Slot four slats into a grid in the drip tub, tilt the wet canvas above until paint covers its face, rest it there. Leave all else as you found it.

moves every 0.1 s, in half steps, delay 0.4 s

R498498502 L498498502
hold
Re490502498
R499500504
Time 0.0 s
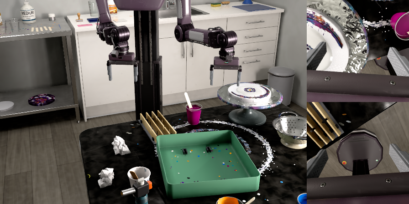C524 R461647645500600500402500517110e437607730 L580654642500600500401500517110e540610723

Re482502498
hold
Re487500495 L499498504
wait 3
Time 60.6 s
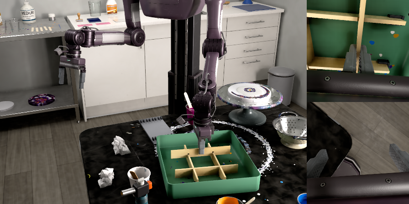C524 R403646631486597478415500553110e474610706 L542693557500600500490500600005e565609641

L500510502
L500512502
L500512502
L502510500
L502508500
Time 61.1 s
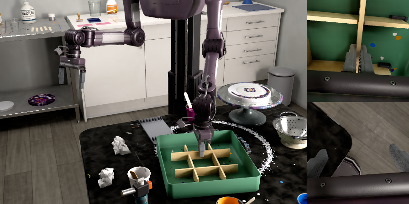C524 R403646631486597478415500553110e474610706 L542696557499600500490500600005e564609640

hold
hold
hold
L500500500500500500500
hold
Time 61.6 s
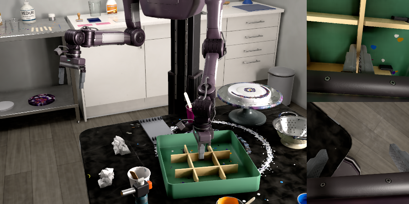C524 R403646631486597478415500553110e474610706 L542698557500600500490500600005e564609638

hold
L502500500
L500498502
hold
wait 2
L502498500500500500513
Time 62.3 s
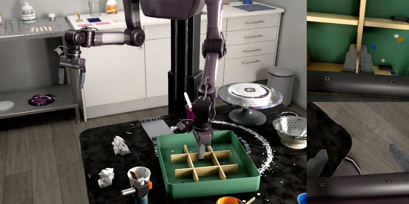C524 R403646631486597478415500553110e474610706 L542698557500600500490500600005e564609639

L502500502
L502504502
L502506502
hold
hold
L500496502
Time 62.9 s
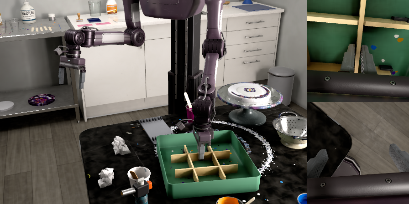C524 R403646631486597478415500553110e474610706 L542698557500600500490500600017e564609639

R510500500500498500500 L502484502
R521500496500494502500 L502466502
R536500493498492502500 L500440502
R549500490498488502500 L500418502
R564500487497484503500 L502402502500498500500
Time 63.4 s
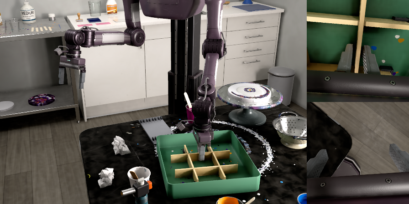C524 R404646631486597478415500553110e474610706 L542698557500600500490500600018e564609638

R569500484497484503500 L502402502
R545500491498490502500 L502438502500498500500
L500478502
R500500500 L498498502500500500500e504500491
Le505500485
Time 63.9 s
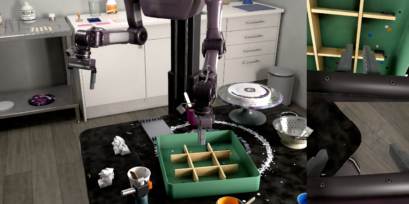C524 R417647628487596475410499543110e477610712 L542678557500600500489500599018e565610644

hold
Le503498484
R510498502500498500500 L501492504498498502540
R539500492498490502500 L505464507490488500540
R567502484497482503500 L505442513484478501540
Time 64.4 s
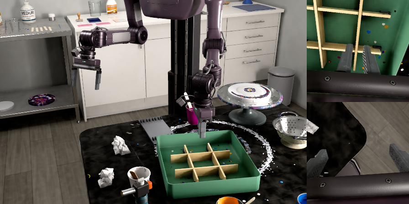C524 R420647626487596474409499540110e477609714 L542673557500600499489501599018e565610644

R581502485497480503500 L507446516478472499540
R583500483495478503500 L507462516476470499540
R584502481496478501500 L507474516476472499540
R584502479496478501500 L507480514476472499540
R584502479494478501500 L509482514477472501540
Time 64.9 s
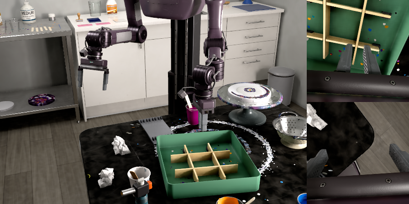C524 R430647624488595472405498532110e477609718 L543665559500600490478510597027e567610648

R584502481494476501500 L515480517477472503533
R583502483494476499500 L522478523474472505500e613450489
R583502483494476499500 L529476529474478509500
R585502483494476499500 L544476532478490518500
R585500483494474499500 L556476532485502523500e539454596
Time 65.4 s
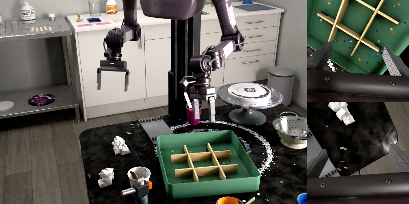C524 R454648618493594465401497512110e469608726 L545658563506595469452530583099e588606655

R583500487495474497500 L558480527493516521500e494476607
R581502487495474497500 L551488521500526518500e470496582
R583502485493474496500 L545496520504530517500e482500535
R583504483493474496500 L539500517509534516500e511494498
R585502483493474496500 L538500514511534515500
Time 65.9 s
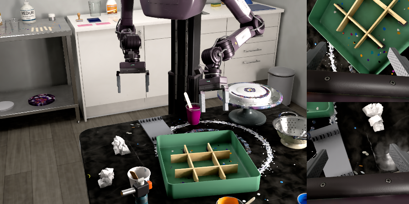C524 R477649613502592460401497488110e463608724 L557652570497588452439537571110e612591664

R587502486493472494500 L536500514512534513500
R584502487493472494500 L534500515512534513500
R584502491493472494500 L532498515512534513500
R580500490493472494500 L530498513512534513500e542472448
R578500490493474494500 L529498510512534511500e550458439
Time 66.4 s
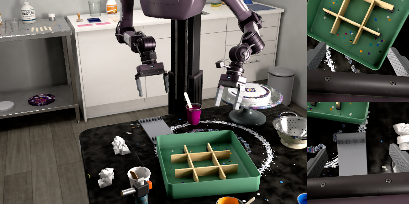C524 R500650608515589457407498464110e463609718 L568651574470588462458524588110e612589673

R578502490493474494500 L530500511512536511500e551450435
R575502492495474493500 L530500511512534511500e546444430
R567500494495476495500 L528500512510532510500e539442431
R554500497495480495500 L524498511509528508500e531446433
R535500499497486495500 L518498510507522506500e518460443
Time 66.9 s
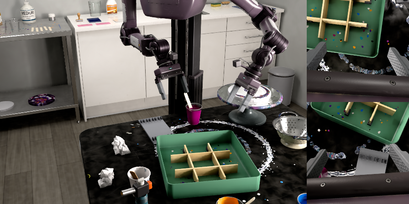C524 R523651604530585457419500441110e469610710 L577651577452586485487510599110e623581660

R520498500498492498500 L513498507505518505500e510470455
R510498502 L507498506503510503500
L503498505
hold
hold
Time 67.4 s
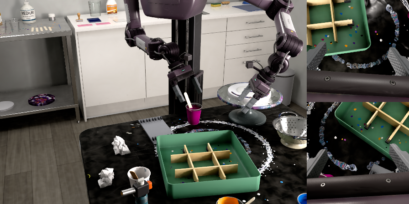C524 R538651602542582461431501428110e475610704 L584652578444582507513501599110e632567643

hold
hold
L498498502
R497500503 L497498503
R497500503498500500500
hold
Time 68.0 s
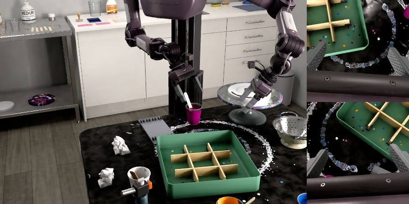C524 R538651602542582461432500427110e476610704 L585652579443582509516500599110e633565640

hold
hold
R500498502 B500500502
B501499508
B502497518
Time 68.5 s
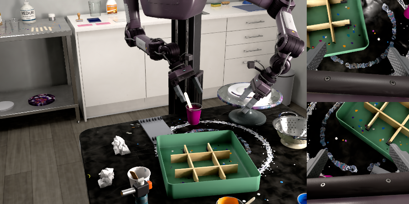C524 R538651602542582461432500427110e475610704 L585652579443582509516500599110e633565640

B504495528
B505493536
B506492544
B507492552
B509491559
B510489565
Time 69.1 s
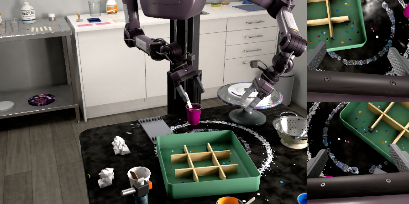C524 R541651603544582463435500424110e473610701 L589652582443582506511500599110e634565645

B510488570
B510488574
B511488577
B512487579
B512487581
